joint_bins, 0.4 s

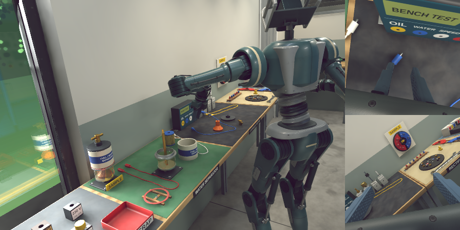R joints -50 -1 46 139 110 -46 125, 279 -341 188, 96 26 -7, 22 -91 -34, 110. L joints 51 77 -72 129 -130 78 -93, 376 341 80, 29 17 -94, 51 -86 0, 32. Torso joints 465. Base. Camera -924 919 567, 90 -30 -31, -34 -93 -10

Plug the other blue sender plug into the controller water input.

128 128 128 128 128 128 128 255 118 131 122 120 117 112 126 75 128 128 128 128
